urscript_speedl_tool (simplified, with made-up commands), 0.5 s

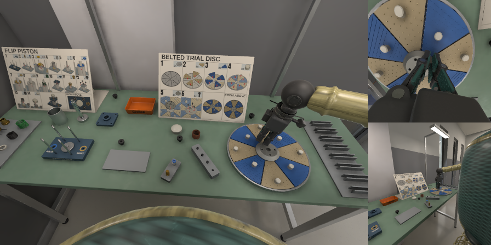R 324 542 421, -8 100 5, 55 0 84, 8. Base. Head 17 47. Camera 601, 0 73 69, 100 0 0

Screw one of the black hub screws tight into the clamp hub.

speedl(in_tool([-0.014, 0.030, -0.001, -0.16, 0.00, 1.90]), a=5)
rq_move(255)
set_base([0.000, 0.000, 0.000])
set_head([0.00, 0.00])
